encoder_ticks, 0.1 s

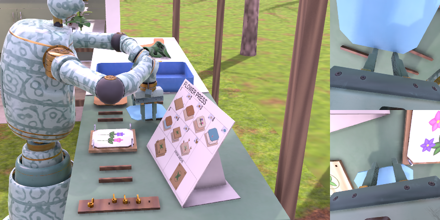R joints 94 69 -83 126 121 -110 2, 427 -298 82, 2 0 -100, -100 0 -2, 33. L joints 99 -8 -89 83 123 -112 38, 428 -119 82, 0 1 -100, -100 0 0, 34. Torso joints 229. Base. Camera 36 -1819 735, 27 89 -37, 96 -28 2
3116,2828,1105,3476,3424,797,2075,33,3178,1954,1033,2990,3443,778,2476,34,229,0,0,2048

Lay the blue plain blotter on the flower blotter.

3100,2843,1110,3484,3421,821,2048,33,3165,1942,1036,2990,3422,800,2482,33,229,0,0,2048
